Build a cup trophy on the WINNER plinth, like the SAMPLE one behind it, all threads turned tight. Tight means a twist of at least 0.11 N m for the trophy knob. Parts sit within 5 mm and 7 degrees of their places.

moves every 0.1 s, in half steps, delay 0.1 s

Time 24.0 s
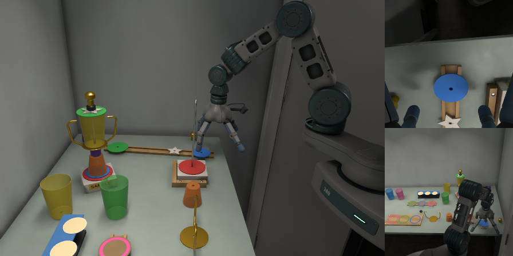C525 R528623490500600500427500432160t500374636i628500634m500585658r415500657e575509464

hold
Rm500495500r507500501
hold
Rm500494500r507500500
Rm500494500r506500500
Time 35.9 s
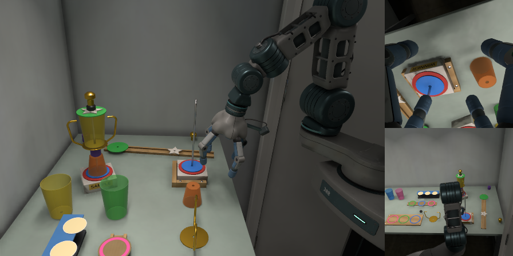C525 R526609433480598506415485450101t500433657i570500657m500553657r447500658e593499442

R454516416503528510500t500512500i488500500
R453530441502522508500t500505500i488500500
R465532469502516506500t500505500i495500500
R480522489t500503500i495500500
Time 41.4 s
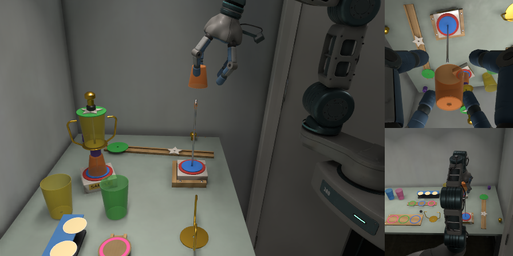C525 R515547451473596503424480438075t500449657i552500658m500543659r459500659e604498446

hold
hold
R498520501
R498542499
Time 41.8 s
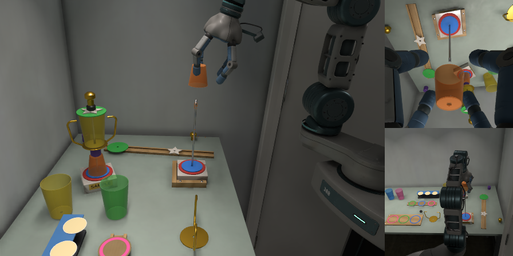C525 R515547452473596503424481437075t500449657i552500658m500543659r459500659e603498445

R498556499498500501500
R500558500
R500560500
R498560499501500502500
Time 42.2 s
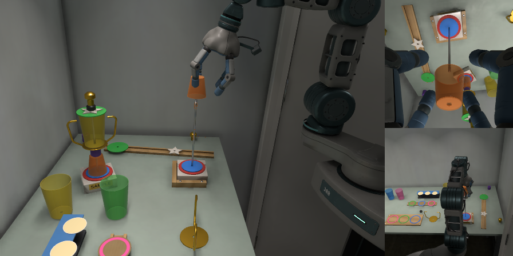C525 R515557452473596503424480438075t500449657i552500658m500543659r459500659e604498446

R498556499
R500548500
R500536500
R500526500
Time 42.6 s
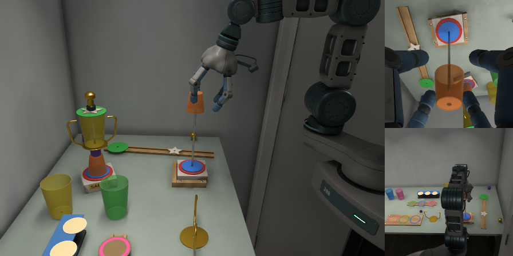C525 R514569452472596503424480438075t500449657i552500658m500543659r459500659e604498447

R500520500
R500518500
hold
hold
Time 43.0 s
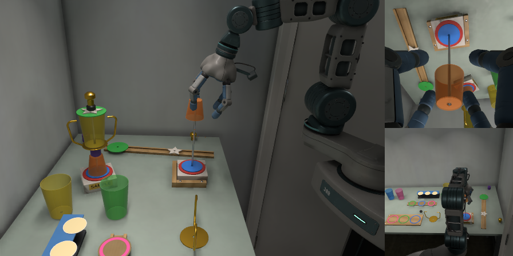C525 R514574452472596503425480438075t500449657i552500658m500543659r459500659e604498447

hold
hold
hold
R500506500e498500509
R500510500
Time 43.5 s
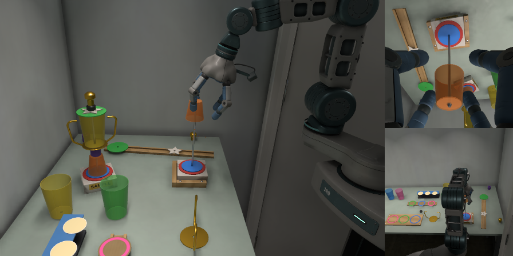C525 R514574452472596503425480437075t500449657i552500658m500543659r459500659e603498447

R502512499
R501512498
hold
hold
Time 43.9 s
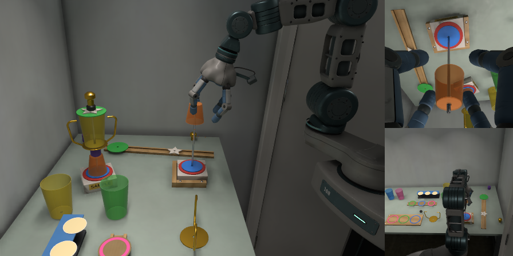C525 R514576451472596503425480438075t500449657i552500658m500543659r459500659e603498448

hold
R500500500
hold
R500514500
R500536500501500504500
R500560500502500506500
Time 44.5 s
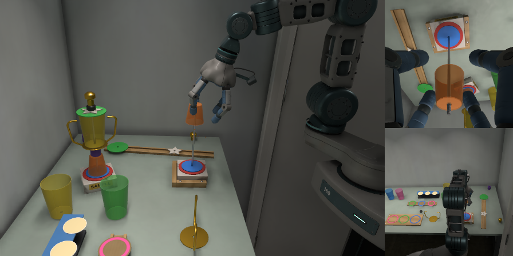C525 R514577451472596503425480438075t500449657i552500658m500543659r459500659e603498448

R500576500500500508500
R500584500500500506500
R500584500
R500586500
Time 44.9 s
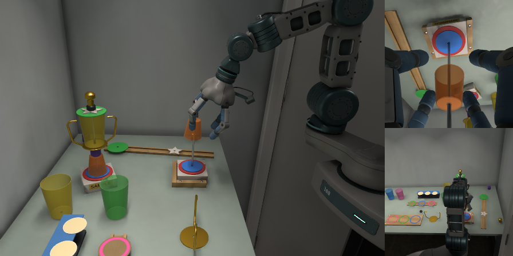C525 R514594452468595503425477438075t500449657i552500658m500543659r459500659e598499448

R500586500
R500578500
R500562500
R500546500
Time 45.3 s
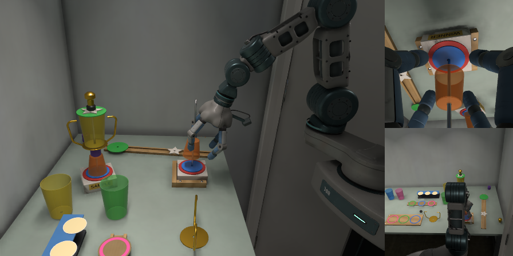C525 R514611451468595503426477438075t500449657i552500658m500543659r459500659e588501448

R502534499
R502522499
hold
hold
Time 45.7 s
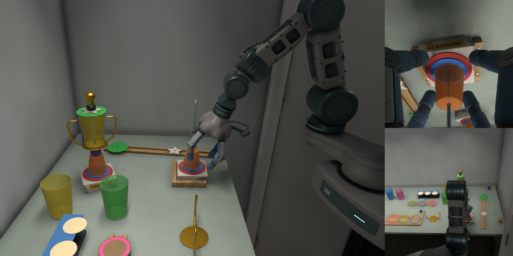C525 R514617451467594503426476438075t500449657i552500658m500543659r459500659e584503448

hold
Rt500503501i498500501m500504500r496500500
hold
Rt500504501m500504500r496500500
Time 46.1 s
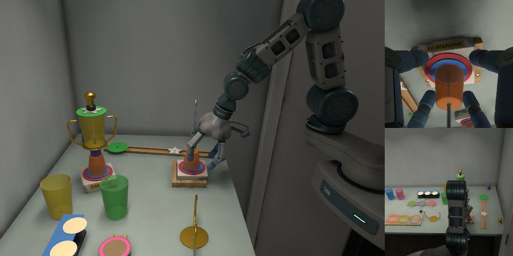C525 R514618451467594503426476438075t500449658i552500658m500543659r458500659e584503448

Rt500505501i497500501m500504500r496500500
Rt500505500m500503499r498500499
Rt500506500i497500500r498500499
Rt500506500i496500500r498500499
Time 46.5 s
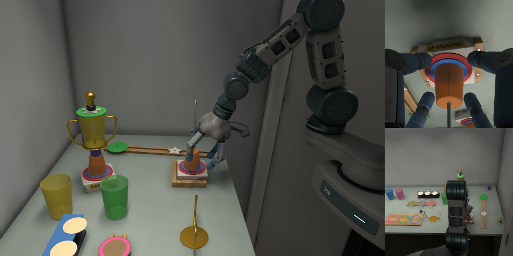C525 R514617451467594503426476438074t500456659i548500659m500548658r454500659e584503448

Rt500505500i496500500r498500499
Rt500506500i496500500r498500499
Rt500506500i496500500
Rt500506500i496500500
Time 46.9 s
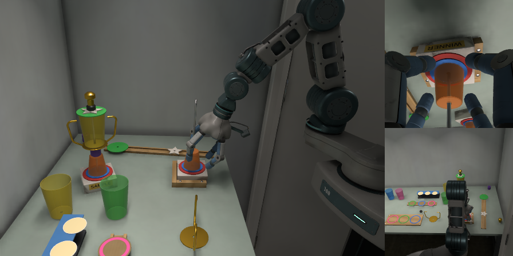C525 R514617451467594503426476438068t500462659i544500659m500549658r452500658e584503448

Rt500507499i496500500
Ri496500500
R506490500i487500499
R518474499
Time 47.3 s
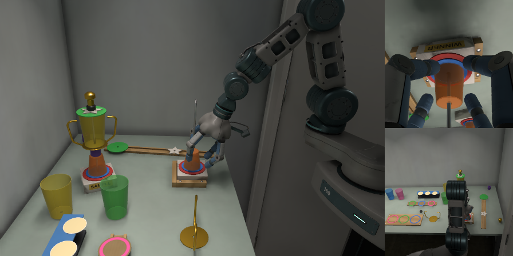C525 R514617451467594503426476438060t500470658i540500659m500549658r451500657e584503448

R538456493t500501500
R556444485500498500500
R560448465499494498500e591488504
R548460437501488496500e568494504
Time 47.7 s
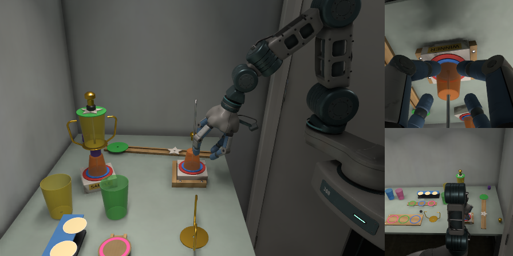C525 R523608449467594503426476437058t500471658i528500658m500549658r451500657e601499448

R529472416500484494500e534498500
R513478404500480494500
R493482406498480494500
R466484414498478494500
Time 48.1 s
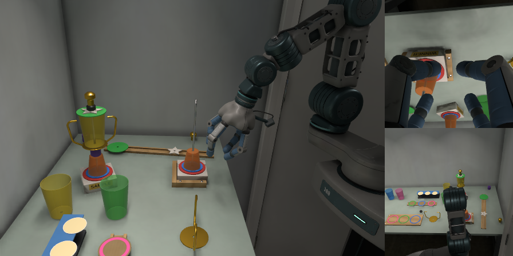C525 R529602432470595500433479428058t500472658i528500658m500549658r451500657e604499447

R451486433500480494500
R449490457501486496500
R463494476499492498500
R483496491
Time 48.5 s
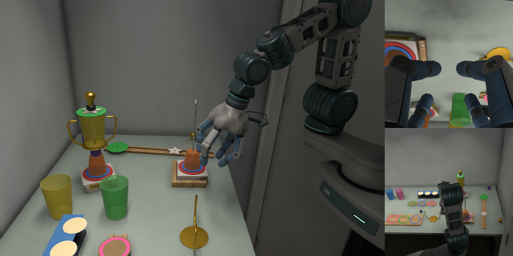C525 R520600420474596497441481421058t500472658i528500658m500549658r451500657e596499443

hold
hold
hold
B499500499
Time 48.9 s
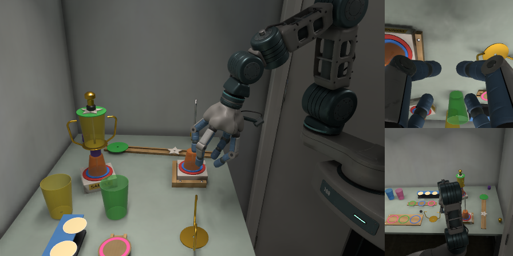C525 R518599419474596496442481421058t500472658i528500658m500549658r451500657e594499442

B493500491
B482500476
B469501458
R504498505 B459502444
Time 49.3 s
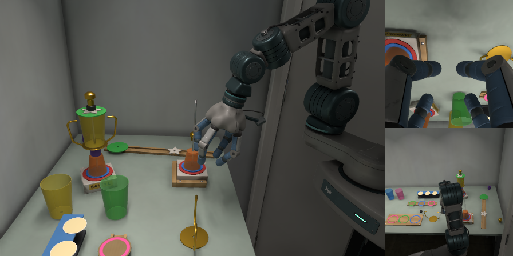C525 R523599426474597498439481423058t500472658i528500658m500549658r451500657e603499447

B453503436
B451503435
B452503438
B457502444
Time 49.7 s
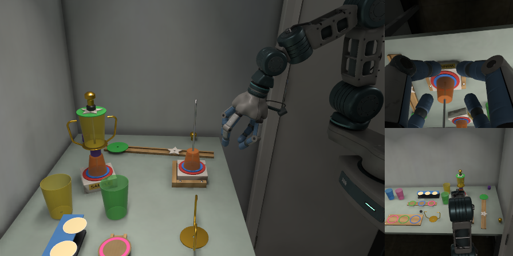C525 R548599454474596502425481437058t500472658i528500658m500549658r451500657e630499459

B465502455
B477501470
R497502497 B490500488
R494502495 B503500498
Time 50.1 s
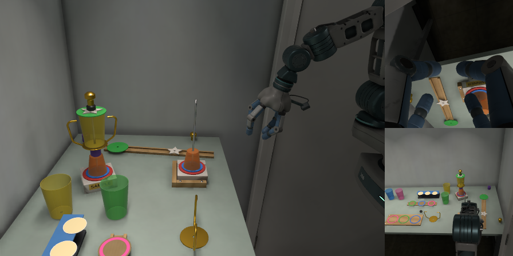C525 R565599468474596505418481446058t500472658i528500658m500549658r451500657e644499463

B515500498
B526500495
B536500491
B546500489
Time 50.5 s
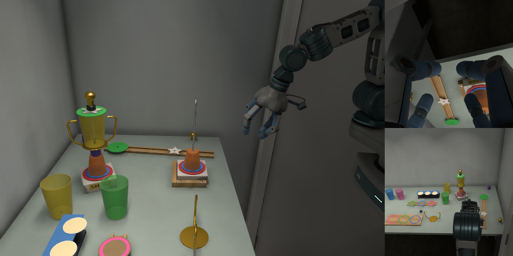C525 R560599469474596506418481446058t500472658i528500658m500549658r451500657e639499463

B553499487
B559499487
B564499487
B567499489
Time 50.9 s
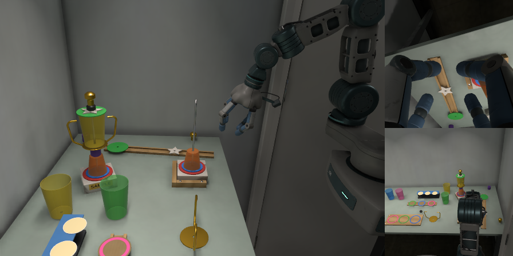C525 R539599474474596507416481449058t500472658i528500658m500549658r451500657e618499466

B567499488
B565499488
B562499489
B557499490
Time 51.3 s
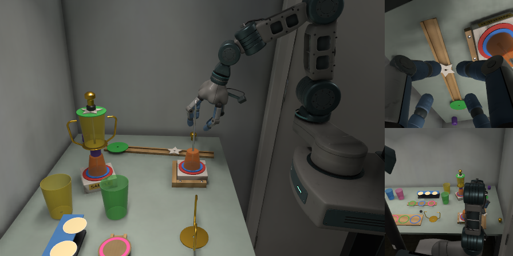C525 R512599481475596507414481452058t500472658i528500658m500549658r451500657e591499470

B550500492
B541500493
B532500494
B522500494
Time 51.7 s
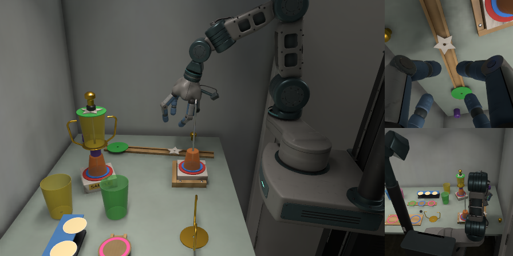C525 R491599486475596508413481454058t500472658i528500658m500549658r451500657e570499474

B510500497
hold
hold
hold
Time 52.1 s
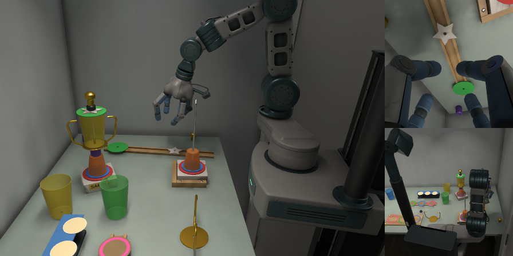C525 R487599489475596508412481456058t500472658i528500658m500549658r451500657e564499475

hold
hold
R475506506
R443514511500498500500
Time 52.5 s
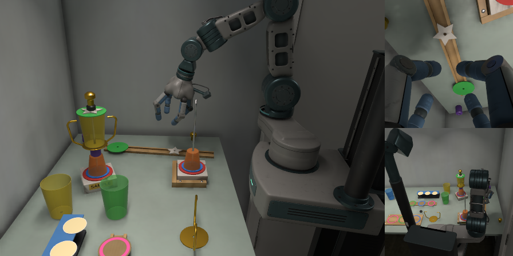C525 R486599489475596508412481456058t500472658i528500658m500549658r451500657e563500475

R413522518499496498500
R399524520499494498500
R392526522
R390528523502496499500
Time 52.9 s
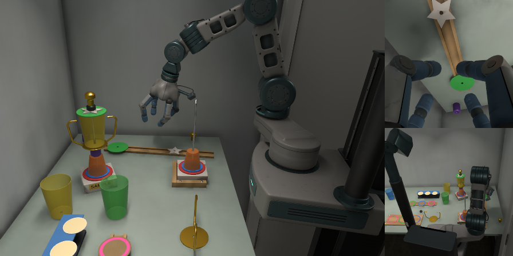C525 R471603492476597507413482453058t500472658i528500658m500549658r451500657e548503476

R390528523502494499500
R390526523500494500500
R390526523500496500500
R390526523500496500500
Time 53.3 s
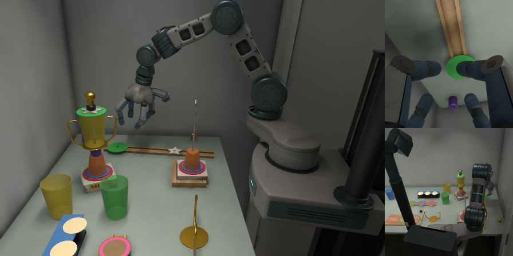C525 R448609496477597506415483450058t500472658i528500658m500549658r451500657e526512479

R390528523501496502500
R388528523501496502500e411582508
R388526523500494500500
R392526522
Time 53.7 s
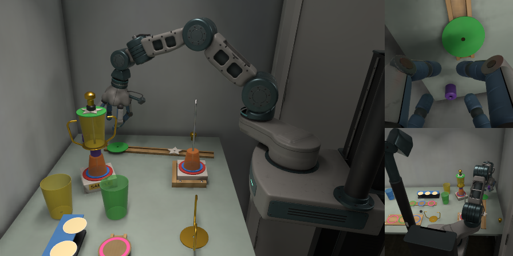C525 R423615502478597505417484447058t500472658i528500658m500549658r451500657e501532481

R409522517502496501500
R430516511502496501500
R462506505501498502500
R487504504
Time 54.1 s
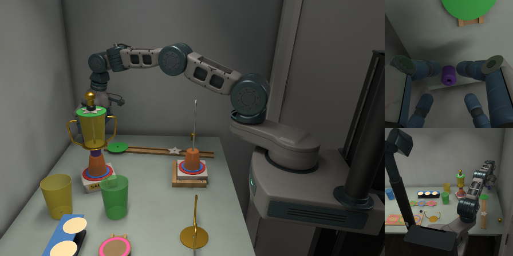C525 R406619505479598504418485444058t500472658i528500658m500549658r451500657e488549479

hold
hold
hold
R498520501
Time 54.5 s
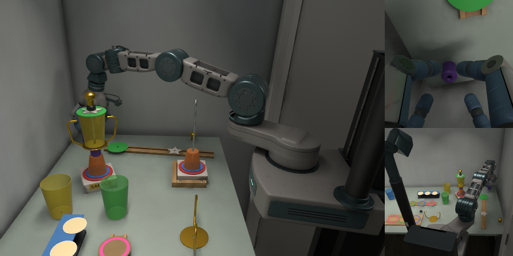C525 R405620505478597504418484445058t500472658i528500658m500549658r451500657e488549479

R496540501
R496550501
R496544499
R499536498
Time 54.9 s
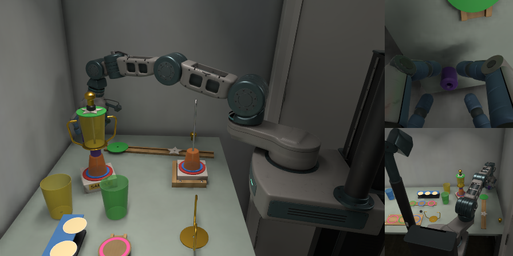C525 R405627505478597504418484445058t500472658i528500658m500549658r451500657e486554479

R499528498
R501514502
hold
hold
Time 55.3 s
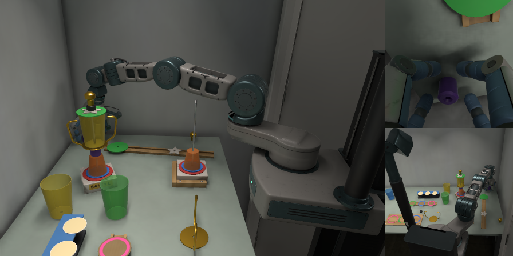C525 R405632505478597504418484445058t500472658i528500658m500549658r451500657e486556479

hold
Rm500495500r504500501
R500500500m500497501r502500501
Rr503500501
Rm500497501r503500501
hold
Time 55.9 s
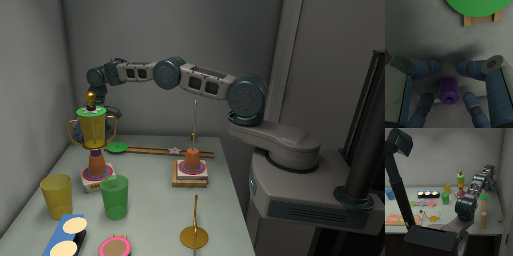C525 R405632505478597504418484445055t500472658i528500658m500546659r454500659e486556479

Rm500497501r503500501
Rm500497501
Rr503500501
Rm500496501r503500501
Rm500496500r503500500
Rm500495500r504500500
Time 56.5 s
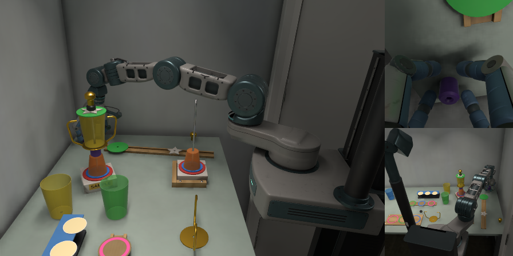C525 R405632505478597504418484445050t500472658i528500658m500541660r459500660e486556479

Rm500495500r505500500
Rm500495500
Rm500495499r505500500
Rm500494499r505500500
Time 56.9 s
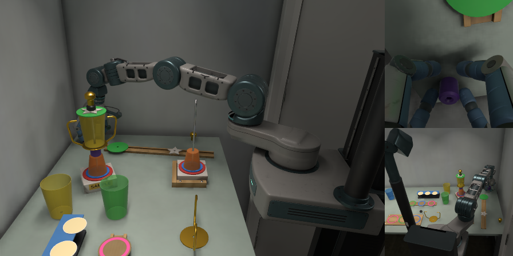C525 R405632505478597504418484445044t500472658i528500658m500535660r463500660e486556479

Rm500494499r505500499
Rm500495499r506500499
Rm500494499r507500498
R500492500
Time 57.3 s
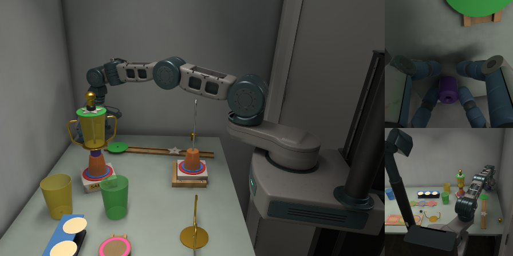C525 R405632505478597504418484445040t500472658i528500658m500531659r467500660e486556479

R500474500r505500499
R508454500
R523442499500502500500m500495498e528442508
R544436501500506500500r505500498e548422513
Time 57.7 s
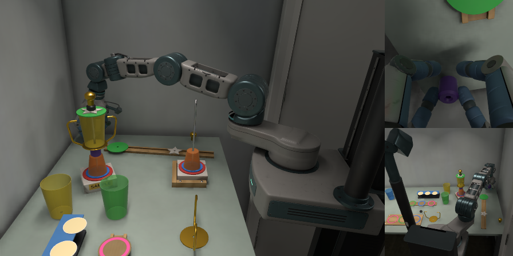C525 R406624505478597505418484445040t500472658i528500658m500530660r467500660e489549480

R571432501500508500500
R588432501500510500500
R594432501500510500500
R594432501499510498500
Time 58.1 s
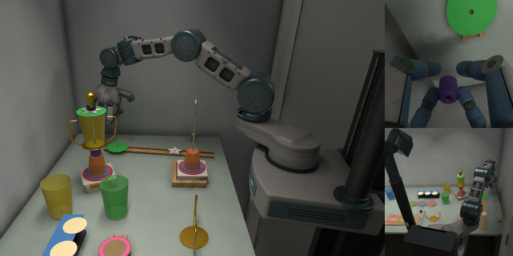C525 R423610506477597507415483451040t500472658i528500658m500530659r467500660e505528482

R594432501499510498500
R594432499499510498500
R592434499499510498500
R590434500497512497500
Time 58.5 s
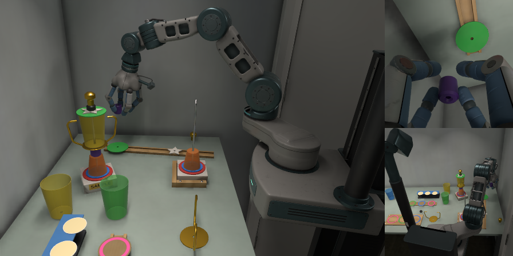C525 R440598506478597509412483456040t500472658i528500658m500530659r467500660e519516481

R592432501497512497500
R593432503499510498500
R592432501499510498500
R592432501499510498500
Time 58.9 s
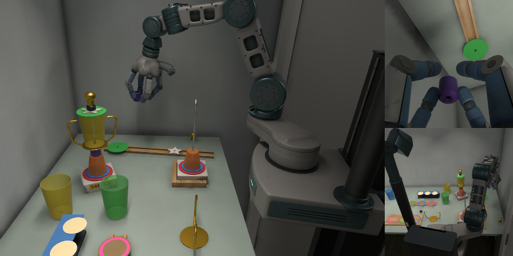C525 R462582506479597510408483464040t500472658i528500658m500530659r467500660e543504479

R592432501499510498500
R592432501499512498500
R592432499499512498500e587488490
R590432500499510498500e584492489
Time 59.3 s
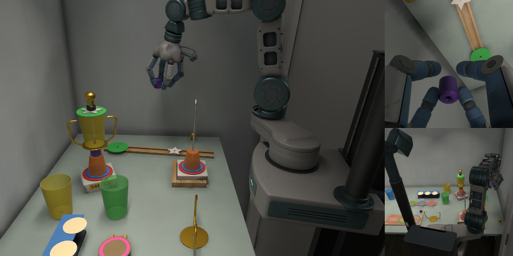C525 R481568506479597512406484472040t500472658i528500658m500530659r467500660e563499475

R592432501498510499500
R582438500498510499500
R565450501499508498500
R544466501499506498500
